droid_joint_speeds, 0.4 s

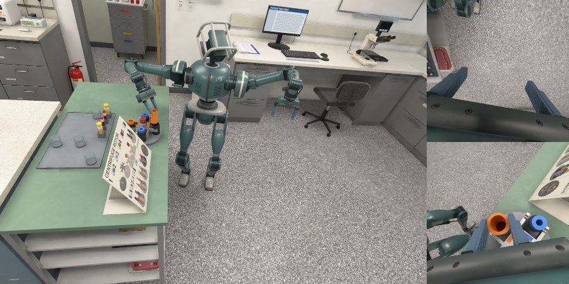R joints 89 93 -75 124 -64 68 -32, 378 -293 199, 31 54 -79, 88 -48 2, 38. L joints 11 115 4 100 117 -101 11, 336 473 284, 0 0 -100, 0 100 0, 110. Torso joints 381. Base. Camera 1545 81 1034, -76 1 -65, -10 99 13

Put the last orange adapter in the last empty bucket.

[-0.03, 0.00, -0.03, 0.02, -0.02, -0.05, -0.02, 0.75, 0.00, 0.00, 0.00, 0.00, 0.00, 0.00, 0.00, 0.00, 0.000, 0.000, 0.000, 0.000]
